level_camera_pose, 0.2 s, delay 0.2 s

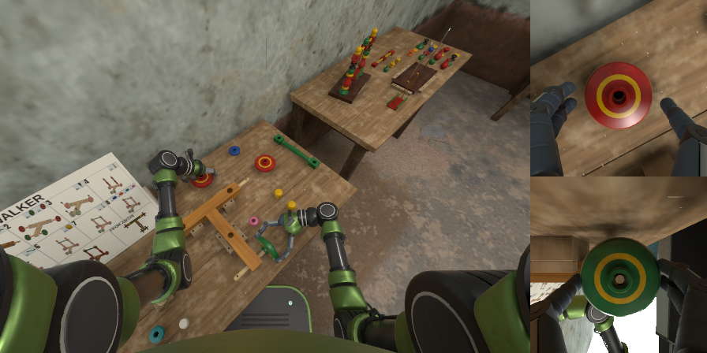R 12 779 202, -71 33 -63, 68 8 -73, 92, tips 0 -53 145, 12 55 147, -12 56 147. L -283 797 510, -6 94 33, 98 0 17, 110, tips 0 64 145, 12 -63 147, -12 -63 147. Base. Head 0 57. Camera 841, 0 84 54, 100 0 0
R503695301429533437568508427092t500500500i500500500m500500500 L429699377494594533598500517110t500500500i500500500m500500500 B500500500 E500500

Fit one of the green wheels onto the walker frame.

R498695296429532437568509427077t500530497i500475499m500474499 L429702378494594533598500517111t500501500
